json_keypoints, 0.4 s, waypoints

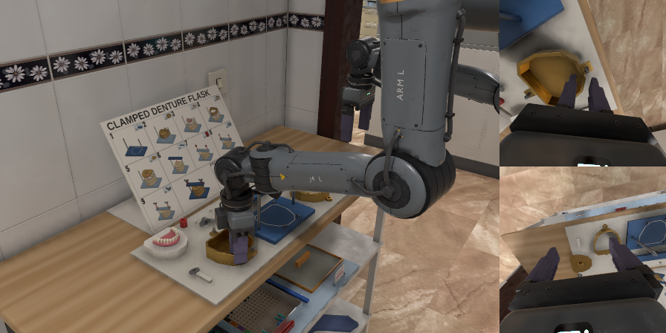R 300 -253 196, 0 0 -100, 0 100 0, 94. L 339 196 40, 0 0 -100, -81 59 0, 26. Base. Camera -168 791 633, 56 -70 -44, -78 -62 -1
{"right": {"points": [299.7, -252.8, 315.5, 299.7, -309.9, 195.5, 299.7, -195.9, 195.5]}, "left": {"points": [339.5, 196.5, 159.7, 321.0, 209.6, 39.6, 357.9, 182.8, 39.7]}, "base": [0.0, 0.0, 0.000]}

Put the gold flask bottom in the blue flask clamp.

{"right": {"points": [299.7, -252.9, 315.4, 299.7, -309.9, 195.4, 299.7, -195.9, 195.4]}, "left": {"points": [339.0, 195.4, 148.2, 320.7, 208.6, 28.2, 357.6, 181.7, 28.3]}, "base": [-0.1, 0.1, 0.000]}
